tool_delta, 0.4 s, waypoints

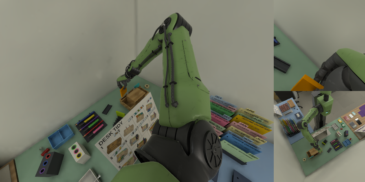R -109 505 522, 2 100 -1, -89 2 45, 5, tips 15 38 124, 23 58 125, 7 58 125, -10 44 55. Base. Head -49 46. Camera 711, 0 72 70, 100 0 0

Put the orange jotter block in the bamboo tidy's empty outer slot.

R484515520497501530495t501514495i499492497m499493497r500500500 B500500500
